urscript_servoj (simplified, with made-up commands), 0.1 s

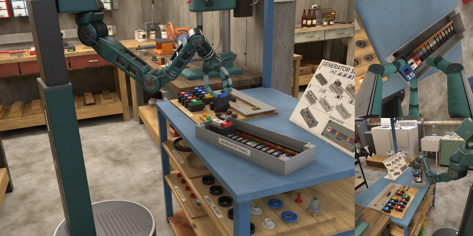R joints 48 47 93 31 -111 106, 477 -407 187, 12 -42 -90, -82 -55 15, 51, tips 0 -31 153, 34 20 153, -27 16 152. Torso joints 602. Base. Camera -310 -1545 576, 42 84 -34, 88 -47 -6
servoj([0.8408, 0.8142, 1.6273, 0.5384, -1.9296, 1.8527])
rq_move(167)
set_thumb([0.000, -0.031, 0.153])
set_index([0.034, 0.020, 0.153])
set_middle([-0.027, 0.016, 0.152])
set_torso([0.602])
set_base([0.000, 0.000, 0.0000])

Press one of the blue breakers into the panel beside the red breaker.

servoj([0.9355, 0.9467, 1.3111, 0.5596, -1.8644, 1.6905])
rq_move(192)
set_thumb([0.000, -0.022, 0.150])
set_index([0.035, 0.020, 0.153])
set_middle([-0.017, 0.010, 0.148])
set_base([0.000, 0.000, 0.0001])
